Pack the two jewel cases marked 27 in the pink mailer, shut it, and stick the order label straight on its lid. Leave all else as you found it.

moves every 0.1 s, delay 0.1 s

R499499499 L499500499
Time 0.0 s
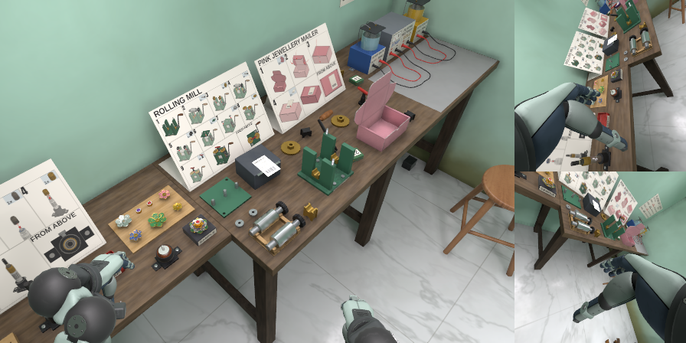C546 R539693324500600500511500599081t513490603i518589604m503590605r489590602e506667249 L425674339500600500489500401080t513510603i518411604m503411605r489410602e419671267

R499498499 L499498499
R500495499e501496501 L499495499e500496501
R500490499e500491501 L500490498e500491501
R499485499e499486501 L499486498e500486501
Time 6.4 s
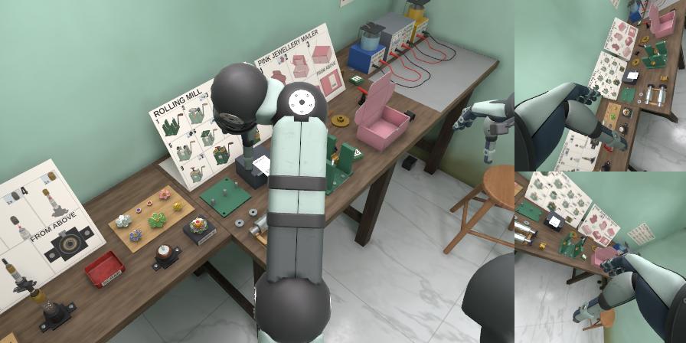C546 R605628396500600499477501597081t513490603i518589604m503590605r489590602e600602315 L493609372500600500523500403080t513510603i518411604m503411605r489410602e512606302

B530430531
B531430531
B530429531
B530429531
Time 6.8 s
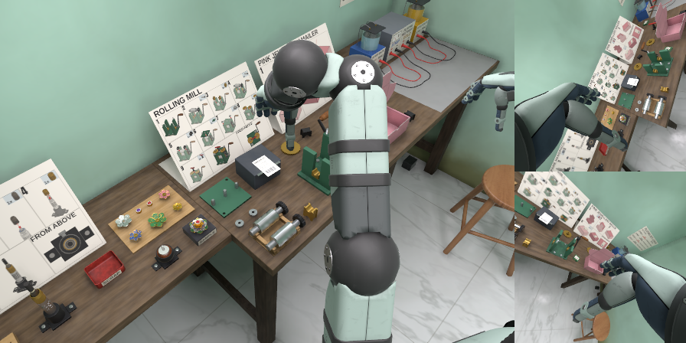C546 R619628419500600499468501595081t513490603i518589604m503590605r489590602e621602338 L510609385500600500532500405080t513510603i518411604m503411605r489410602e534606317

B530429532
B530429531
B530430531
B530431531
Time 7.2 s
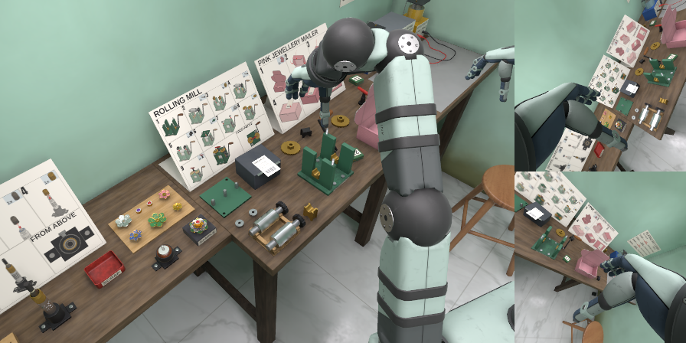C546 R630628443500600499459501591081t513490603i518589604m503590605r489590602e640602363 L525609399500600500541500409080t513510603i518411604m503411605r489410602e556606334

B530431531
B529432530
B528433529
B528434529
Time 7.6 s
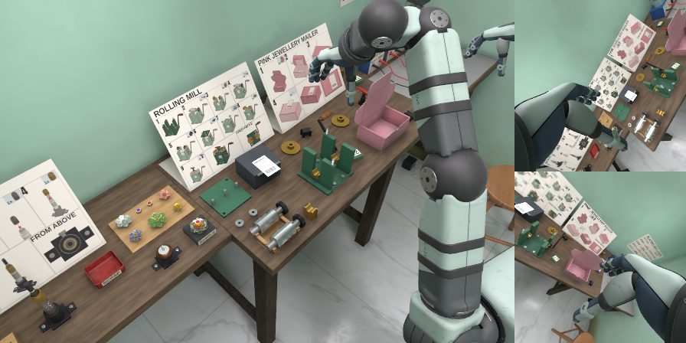C546 R639628468500600499451501587081t513490603i518589604m503590605r489590602e656602388 L538609415500600500549500413080t513510603i518411604m503411605r489410602e575606352

B527436529
B526438528
B526440526
B525441525
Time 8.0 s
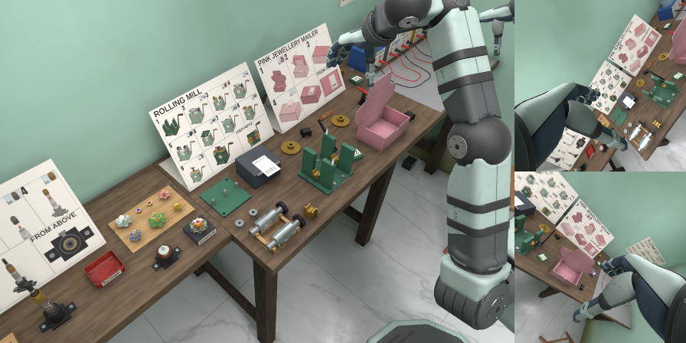C546 R645628491500600499444501583081t513490603i518589604m503590605r489590602e668602413 L549609429500600500556500417080t513510603i518411604m503411605r489410602e591605370

B524444525
B522446524
B521449523
B520451521
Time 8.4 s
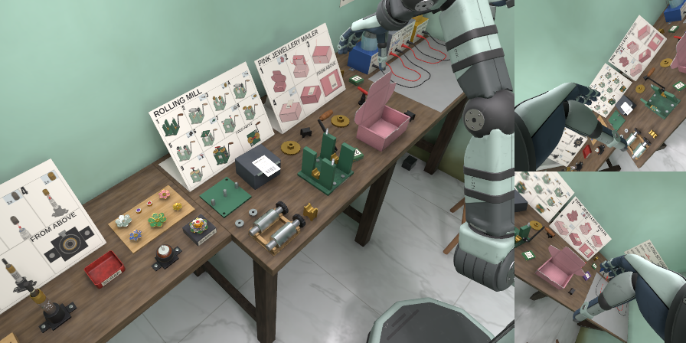C546 R649628511500600499438501579081t513490603i518589604m503590605r489590602e678602435 L557609443500600500562500422080t513510603i518411604m503411605r489410602e603605387

B519454520
B518457519
B517460518
B516463516
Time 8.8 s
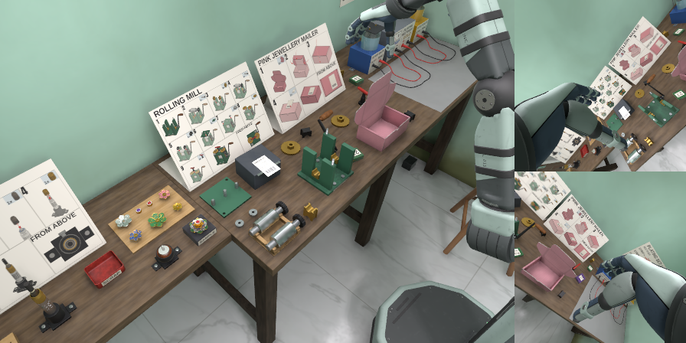C546 R650628528500600499434501575081t513490603i518589604m503590605r489590602e684602453 L563609454500600500567500425080t513510603i518411604m503411605r489410602e612605401

B514466515
B512469514
B511473512
B510477510
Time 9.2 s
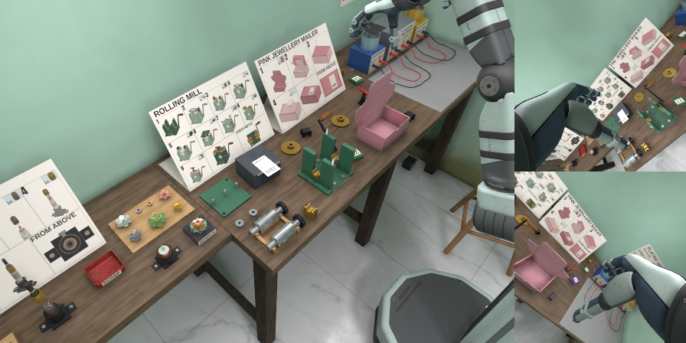C546 R651628540500600499431501572081t513490603i518589604m503590605r489590602e688602467 L567609463500600500570500428080t513510603i518411604m503411605r489410602e618605411

B508480509
B506483507
B505487505
B504491504
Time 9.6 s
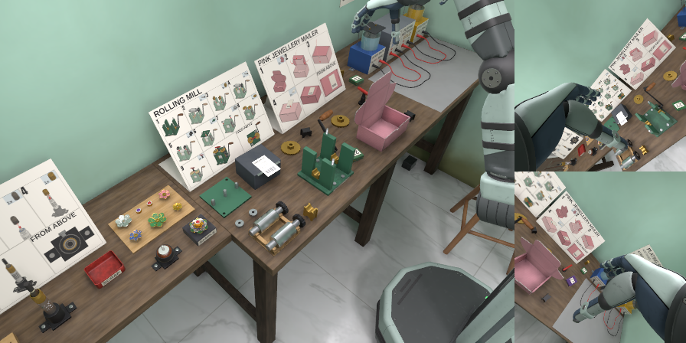C546 R651628546500600499429501570081t513490603i518589604m503590605r489590602e689602474 L569609467500600500571500430080t513510603i518411604m503411605r489410602e621605417

B502495503
hold
hold
hold
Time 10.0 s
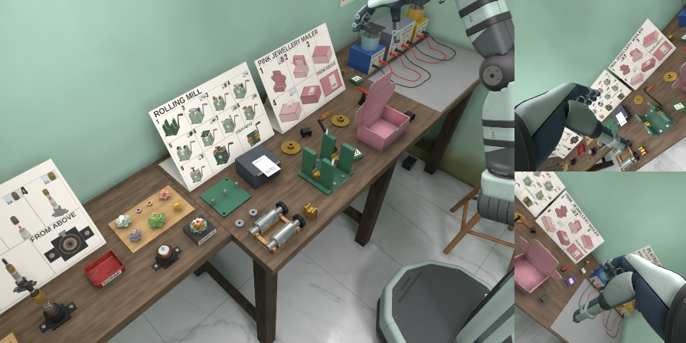C546 R651628547500600500429501570081t513490603i518589604m503590605r489590602e690602475 L569609468500600500571500430080t513510603i518411604m503411605r489410602e622605418

hold
hold
R499506503 L502507502t500499500i500501500m500501500r500501500e498499498
R497512505500501500500e495501498 L502514503500501500500t500496501i500504501m500504500r500504500e495498492
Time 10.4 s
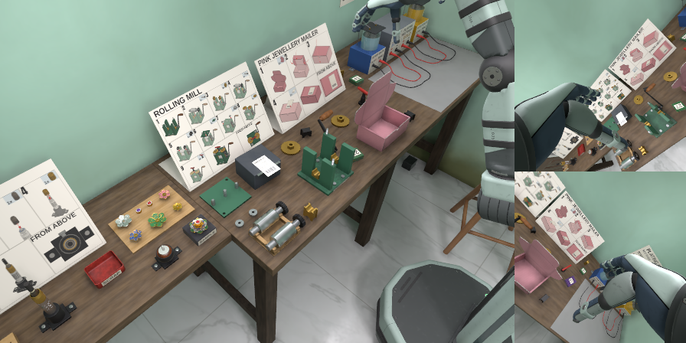C546 R651629548500600500429501570081t513490603i518589604m503590605r489590602e689602475 L569610468500600500571500430080t513510603i518411604m503411605r489410602e622605417

R495517507500502500500 L502519503t500496501i500505501m500505500r500505500e489495482
R495519508500502500500 L503522503500502500500t500494501i500505501m500505500r500505500e483494471
R495521509501502500500 L504522504t500497501i500502500m500501500r500504500e479495468
R493525511501503500500 L505527507501503500500t500488501i500506501m500502500e477498468
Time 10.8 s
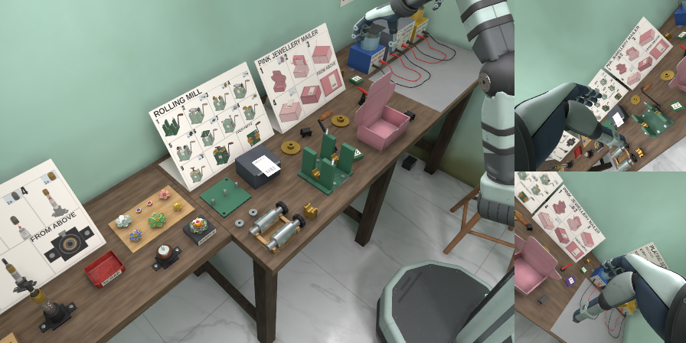C546 R649637552500600499431501572081t513490603i518589604m503590605r489590602e685603475 L570619471500600499570499428075t513504605i518417606m503416605r490416602e615603406

R491534517500504500500 L506536511501503501500t500499500i500501500m500502500e475502468
R490543521500504500500 L507545513501504501500t500493501i500504501m500503500e474505474
R489545522501504500500 L508549515500504500500t500504499i500499499m500501500e473509483
R489545522501504500500 L508550514500504499500e474512492
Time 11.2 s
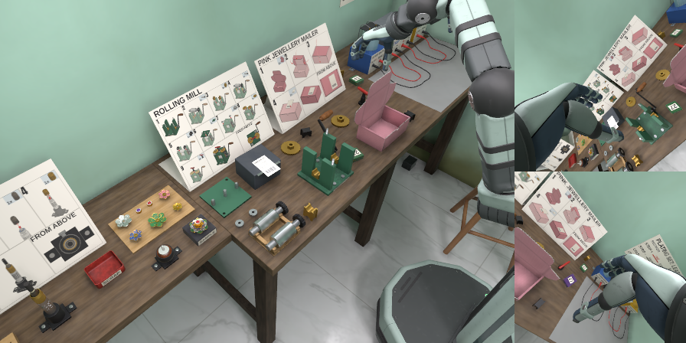C546 R644654560501600500435501576081t513490603i518589604m503590605r489590602e675609479 L572637476500600500566500425066t513499606i518421606m503418605r490418602e605605395

R490545522500504500500 L508549513501504500500e475514498
R490545521500504501500 L508549513501504500500
R490544521501505501500 L507549513500505500500i500499500
R489544522501505500500 L507548514500505500500
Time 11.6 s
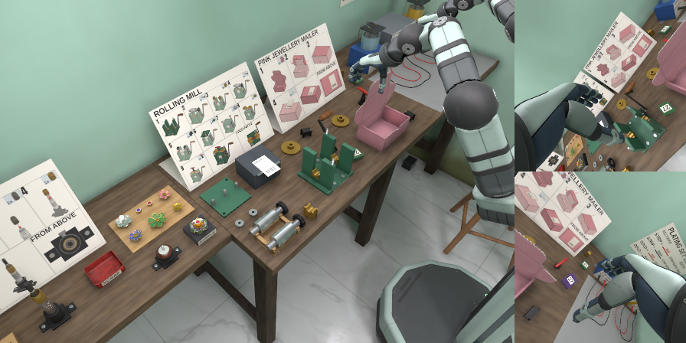C546 R640674570500600500440500580081t513490603i518589604m503590605r489590602e668617486 L575659483500600500561500421071t513503605i518419605m503418605r490418602e595611396

R489544522500504500500 L507548514500504500500
R489545522500504500500 L507549514500503500500
R489545522501504500500 L507549514500504500500
R489544522501504500500 L507549514500504500500
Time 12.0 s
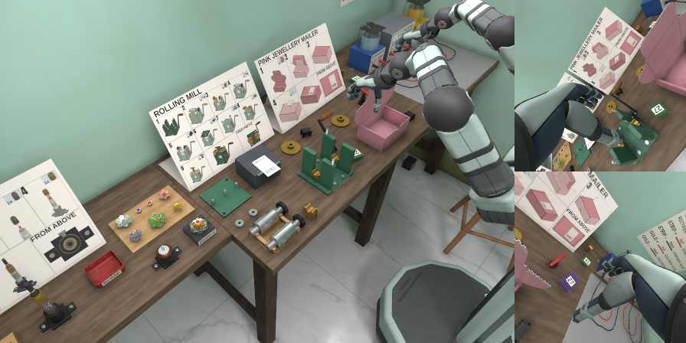C546 R635693580501600499445501584081t513490603i518589604m503590605r489590602e663627495 L578680489499600500556500417072t513503604i518418605m503418605r490418602e589617402

R489543522501504500500 L507549514501504499500e486522523
R489544522501505501500 L508549514501504499500e486524524
R488545522500505501500 L508548514500504500500e489525526
R489543522500504500500 L507548514500504501500
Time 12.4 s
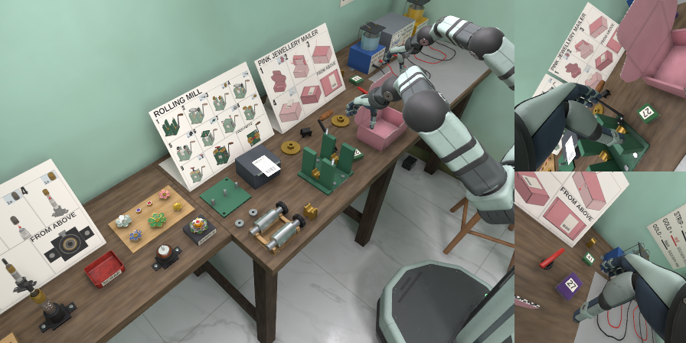C546 R629713589500600499451500587081t513490603i518589604m503590605r489590602e662641506 L581701495500600500551500414072t513503604i518418605m503418605r490418602e584626412

R490541521501504500500 L507548515500504500500
R492535517501503500500 L507547514501504500500
R494526511501502500500 L507545513501504500500
R497514506 L506537510
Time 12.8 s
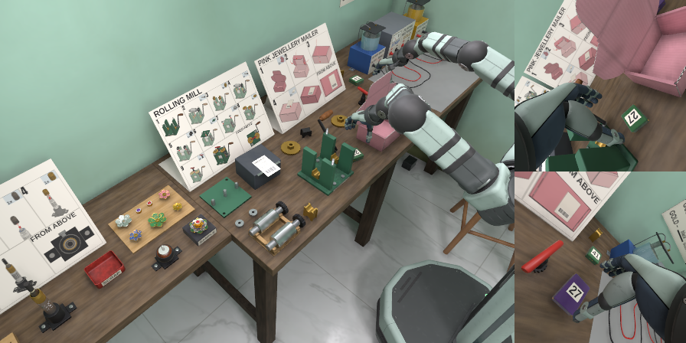C546 R626728598500600500455500589081t513490603i518589604m503590605r489590602e664655515 L583722502500600500546500411072t513503604i518418605m503418605r490418602e582637422

R499505501 L505526506500502500500
L503515503
hold
R500499498
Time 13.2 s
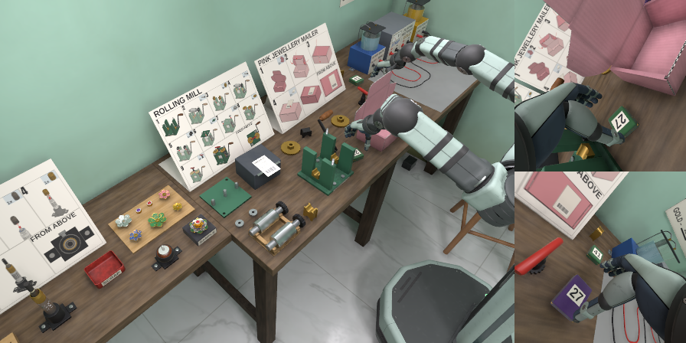C546 R625730598500600500455500589081t513490603i518589604m503590605r489590602e664657515 L585730504500600499544500410072t513503604i518418605m503418605r490418602e583642427

L500499499
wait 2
R501499498
R502498497 L500498498
hold
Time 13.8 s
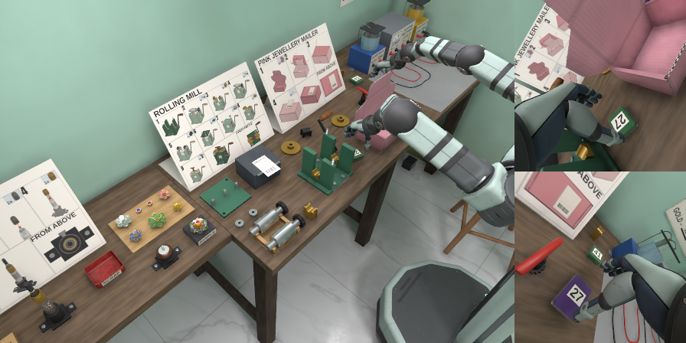C546 R625730598500600500455500589081t513490603i518589604m503590605r489590602e664657515 L585730504500600500544500410072t513503604i518418605m503418605r490418602e582642426

R501498497
hold
hold
R501502497500501500500
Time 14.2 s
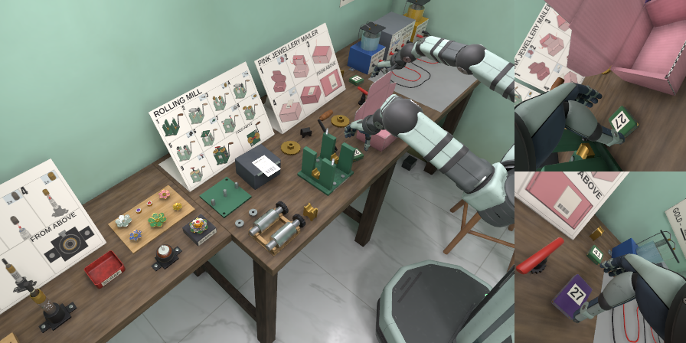C546 R625730598500600500455500589081t513490603i518589604m503590605r489590602e664656515 L585730504500600500544500410072t513503604i518418605m503418605r490418602e582641426

R502507496
R502514495
R502520495
R502522495500501500500
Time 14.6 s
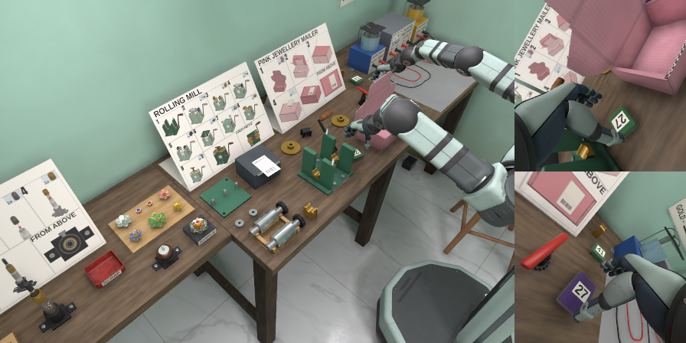C546 R626735597500600500456500590081t513490603i518589604m503590605r489590602e662659515 L585730504500600500544500410072t513503604i518418605m503418605r490418602e582641426

R502520496t500502501i500498501m500498500r500498500
R501516497t500505501i500495501m500495500r500495500
R501511499t500508501i500492501m500492500r500492500
R501506499t500509500i500491500m500490500r500490500
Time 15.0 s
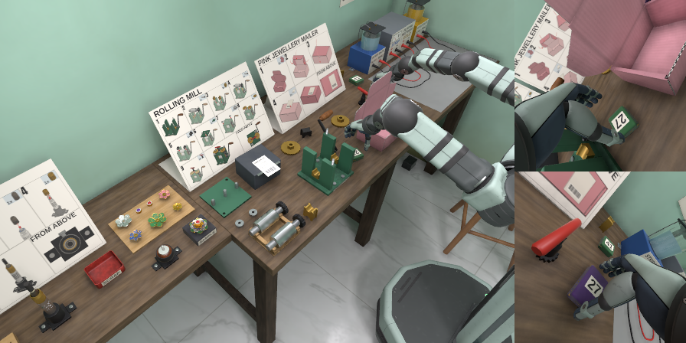C546 R626743596500600500457500590077t513495604i518583606m503585605r490585602e662663515 L585730504500600500544500410072t513503604i518418605m503418605r490418602e582641426

R501502499t500510500i500490500m500489500r500490500
Rt500502500i500500501m500501500r500495500
Rt500511502i500498501m500501500r500499500
Rt500519501i500493501m500499500r500498500
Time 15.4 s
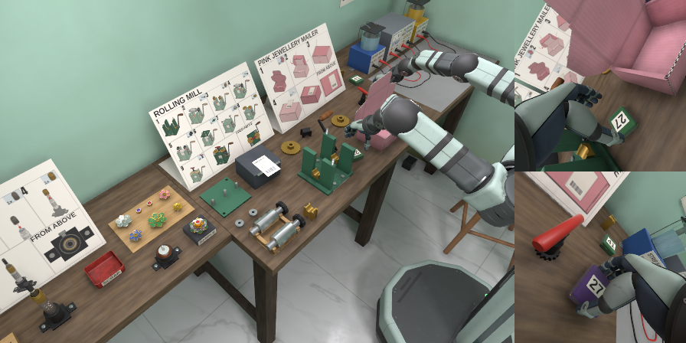C546 R626744596500600500457500590069t513499605i518580606m503580605r489579602e662664515 L585730504500600500544500410072t513503604i518418605m503418605r490418602e582641426

Rt500522501i500489501m500495500r500496500
Rt500521500i500488500m500494500
Rm500494500
hold
Rr501495501
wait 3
Rr500496500e504500504
Re507497507
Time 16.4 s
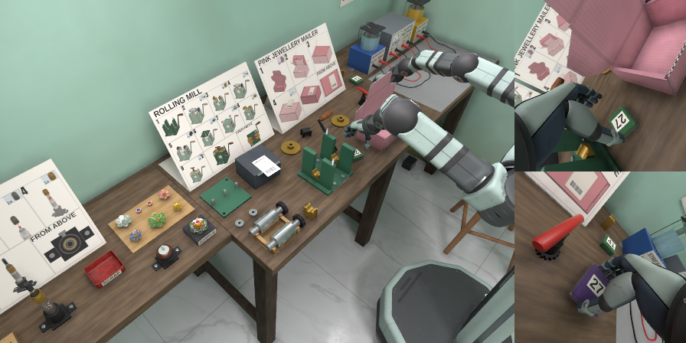C546 R626744596500600500457500590067t513500605i518579605m503580605r490579602e663663516 L585730504500600500544500410072t513503604i518418605m503418605r490418602e582641426

Re510494508
R501500499e511495508
Re511498510
Re511499509
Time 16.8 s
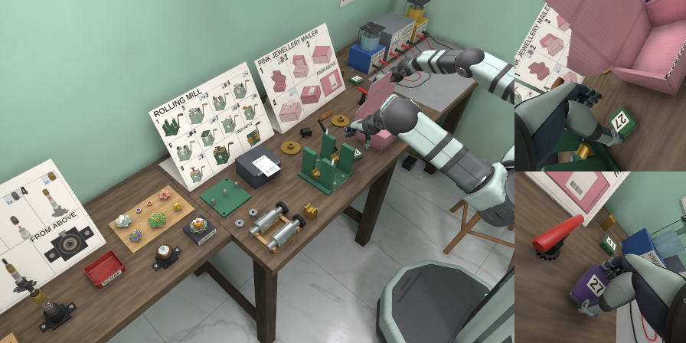C546 R626744596500600500457500590067t513500605i518579605m503580605r489579602e667660519 L585730504500600500544500410072t513503604i518418605m503418605r490418602e582642426

Re510500508
Re511501508
R501499499
R501496500e507501504
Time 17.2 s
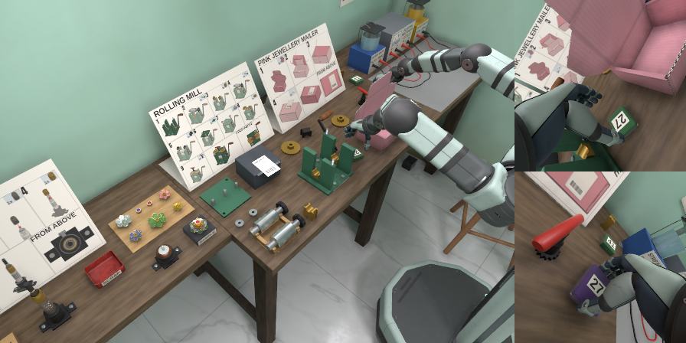C546 R626744596500600500457500590067t513500605i518579605m503580605r489579602e671658521 L585730504500600500544500410072t513503604i518418605m503418605r490418602e582642426

R503491501
R507481504500499501500
R513472503500497501500
R520464499501496500500 L501499498
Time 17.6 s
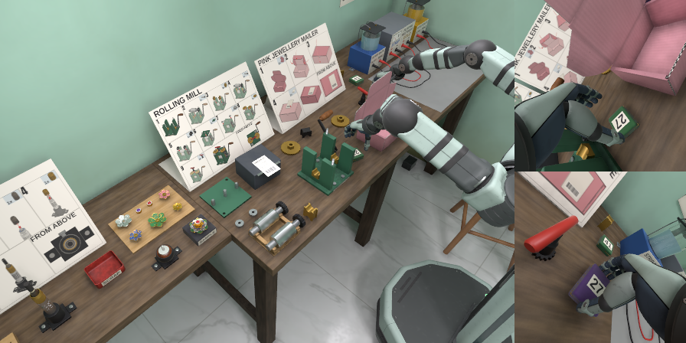C546 R628738598500600500456500590067t513500605i518579605m503580605r489579602e675652523 L584730504500600500544500410072t513503604i518418605m503418605r490418602e582642426

R526462491500495500500
R528466478500495500500i499487501r500497500
R526474465500495500500
R519482455500494500500t501519500i499486501r500497500
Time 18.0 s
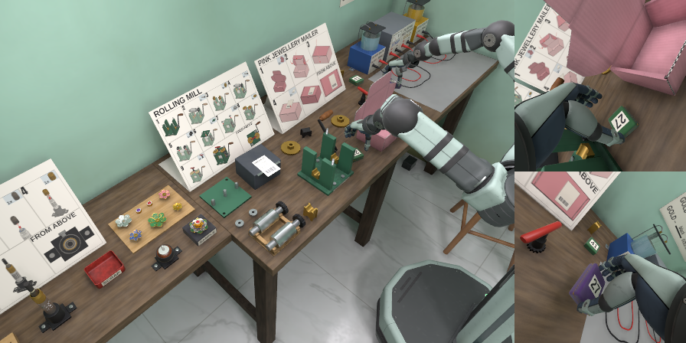C546 R639724592500600501449499586066t512501605i518580605m503579605r490575602e683633518 L585730504500600500544500410072t513503604i518418605m503418605r490418602e582641426

R512489450499494500500
R505495447499495499500i499485501m501498500r500501500
R498498446499495499500
R490501447500494500500
